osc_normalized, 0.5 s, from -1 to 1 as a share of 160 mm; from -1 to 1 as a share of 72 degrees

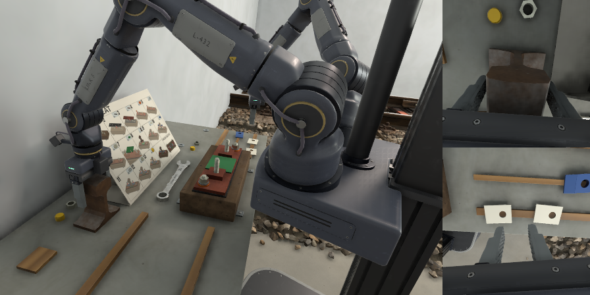R 431 -375 147, 0 1 -100, 48 -88 0, 33. L 539 340 83, 0 0 -100, 27 -96 0, 80. Base. Camera -42 660 514, 47 -78 -42, -84 -54 8

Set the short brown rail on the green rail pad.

[0.000, 0.000, 0.000, 0.000, 0.000, 0.000, 0.40, -0.004, 0.002, -0.003, 0.000, 0.002, 0.001, 0.13, 0.000, 0.000, 0.000]
